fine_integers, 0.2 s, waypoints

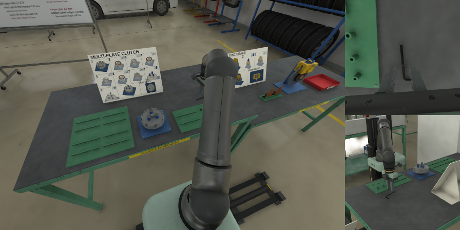R 606 -304 45, 0 0 -100, 99 14 0, 27. Base. Camera 6 124 626, 62 -22 -75, -34 -94 0
60555,-30388,4487,-20552,-23749,68,2665,0,0,0

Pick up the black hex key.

60566,-30388,2045,-20624,-23739,54,1504,-1,65,0
